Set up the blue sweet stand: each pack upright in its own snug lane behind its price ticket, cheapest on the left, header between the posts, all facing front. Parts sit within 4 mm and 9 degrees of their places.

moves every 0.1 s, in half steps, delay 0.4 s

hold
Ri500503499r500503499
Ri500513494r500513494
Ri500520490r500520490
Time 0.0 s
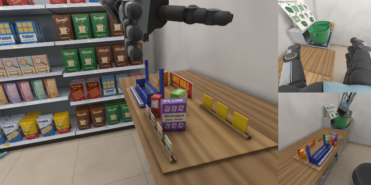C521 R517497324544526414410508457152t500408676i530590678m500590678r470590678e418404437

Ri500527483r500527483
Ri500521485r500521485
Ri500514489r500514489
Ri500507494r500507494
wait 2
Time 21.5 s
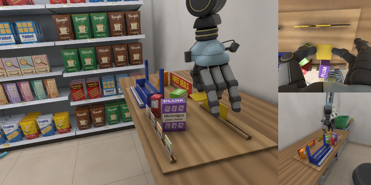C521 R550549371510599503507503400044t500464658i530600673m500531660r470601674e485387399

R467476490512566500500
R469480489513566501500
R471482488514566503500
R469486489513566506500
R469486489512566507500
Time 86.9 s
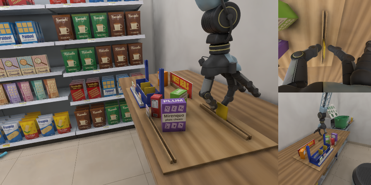C521 R567563380510599498597491523019t500478676i530625657m500520678r470625657e503394374

Rt500506500m500495500
Rt500506500m500495500
Rt500506500m500495500
Rt500506500m500495500
Rt500504498m500495498
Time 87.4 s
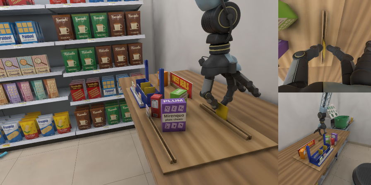C521 R567563380510599498597491523009t500483676i530625657m500516678r470625657e503393374

Rt500510495i500495505m500483492r500495505
Rt500517491i500493506m500473485r500493506
R500490500t500520489i500493506m500470483r500493506
R500472500i500492506r500492506
R493452507500496500500t500519490i500492506m500470484r500492506
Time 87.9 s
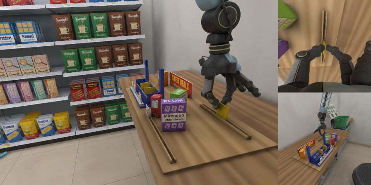C521 R567562380510599498597490523000t500488676i530625657m500512678r470625657e503393374

R480438520500488500500i500492506r500492506
R462432541500476500500i500492505r500492505
R444430560500464500500i500492505r500492505
R428436577498456501500i500493504r500493504
R421442584498452501500i500493504r500493504
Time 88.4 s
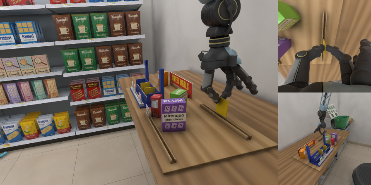C521 R566556381510599498596490524000t500490675i530613667m500511677r470613666e503388374

R419448588498450501500
R419452588500450500500i500496502r500495502
R417458589501448502500
R417462589501448502500i500497501r500497501
R416466592501448502500i500497501r500496501
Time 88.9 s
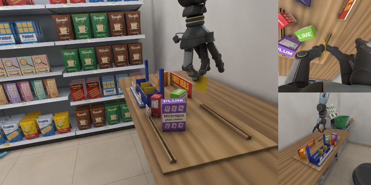C521 R550539399511599502582490557000t500490675i530602673m500511677r470602673e495369380

R414470591498448501500
R414476591498446501500i500497501
R413480594500446500500
R415490593501446502500
R413500594501446502500
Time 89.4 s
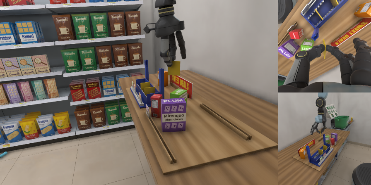C521 R528529423509599507547490588000t500490675i530597676m500511677r470595676e484356388

R419516588501450502500
R425536579500454500500
R445554559500466500500
R466568536501480502500
R486568516503490501500
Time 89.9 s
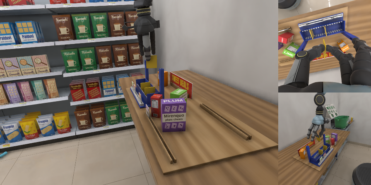C521 R505526447504599510499490600000t500490675i530594676m500511677r470594676e473353398

R498560501
R502540499
R501518497
hold
hold
